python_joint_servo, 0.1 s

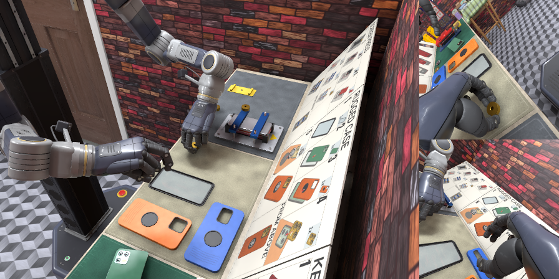R joints 55 -6 -33 116 57 -77 -61, 437 -140 142, 39 35 -85, 63 56 53, 37, tips 15 20 125, 24 73 125, 6 73 125, -10 40 66, -21 39 59. L joints 49 31 -72 88 65 -84 -70, 405 90 16, 0 0 -100, 9 100 0, 22, tips 15 -26 124, 24 -63 126, 6 -63 125, -10 -40 66, -22 -39 60. Torso joints 609. Base. Camera 755 -508 635, -34 67 -66, 90 42 -3
right.servo_j([0.965, -0.110, -0.570, 2.030, 1.000, -1.340, -1.065])
right.gripper.move(0.037)
right.move_thumb(0.015, 0.020, 0.125)
right.move_index(0.024, 0.073, 0.125)
right.move_middle(0.006, 0.073, 0.125)
right.move_ring(-0.010, 0.040, 0.066)
right.move_little(-0.021, 0.039, 0.059)
left.servo_j([0.851, 0.545, -1.262, 1.530, 1.129, -1.466, -1.225])
left.gripper.move(0.022)
left.move_thumb(0.015, -0.026, 0.124)
left.move_index(0.024, -0.063, 0.126)
left.move_middle(0.006, -0.063, 0.125)
left.move_ring(-0.010, -0.040, 0.066)
left.move_little(-0.022, -0.039, 0.060)
torso.move(0.609)
base.move(0.000, 0.000, 0.000)

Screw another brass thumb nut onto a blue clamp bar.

right.move_ring(-0.010, 0.041, 0.066)
left.gripper.move(0.005)
left.move_thumb(0.016, -0.035, 0.122)
left.move_index(0.024, -0.063, 0.124)
left.move_middle(0.006, -0.058, 0.124)
left.move_ring(-0.010, -0.040, 0.063)
left.move_little(-0.021, -0.039, 0.057)
